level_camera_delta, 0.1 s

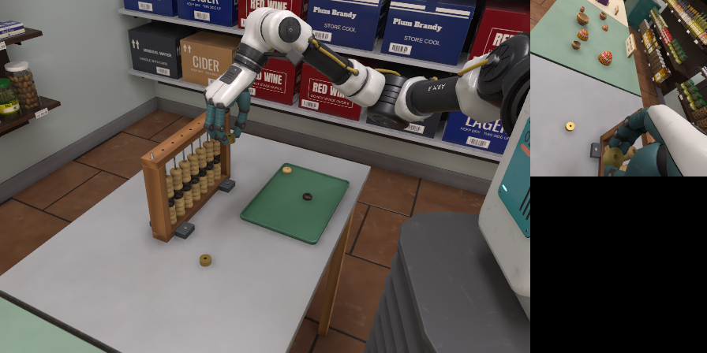R -54 406 740, 1 100 -1, -74 0 -67, 19, tips 15 31 123, 23 65 125, 7 65 125, -10 43 56, -22 42 51. Base. Camera 650, 3 57 82, 100 -4 0

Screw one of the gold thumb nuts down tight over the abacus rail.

R489480555500505500485t501511497i499495498m500495498r500499500l501500500 B500500500
